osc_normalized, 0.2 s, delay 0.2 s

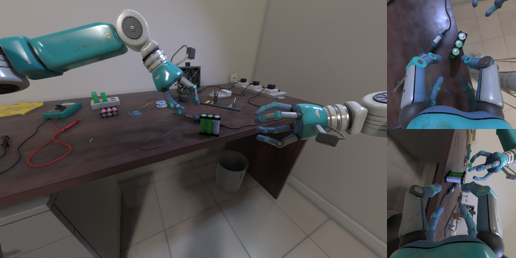R 519 56 823, -13 94 -31, 68 31 66, 54, tips 0 -34 123, 33 0 123, 0 33 123, -33 0 123. L 473 259 857, 29 -49 -82, -12 -87 47, 52, tips 0 32 123, 33 0 123, 0 -33 123, -33 0 123. Camera 155 47 991, 74 45 -49, 52 -86 0

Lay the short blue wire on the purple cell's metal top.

[-0.007, 0.030, -0.009, 0.000, 0.000, 0.000, 0.14, 0.000, 0.000, 0.000, 0.000, 0.000, 0.000, 0.000, 0.000, 0.000, 0.000, 0.000, 0.000, -0.062, 0.068, -0.014, 0.107, 0.117, 0.156, 0.18, 0.000, 0.000, 0.000, 0.000, 0.000, 0.000, 0.000, 0.000, 0.000, 0.000, 0.000, 0.000]
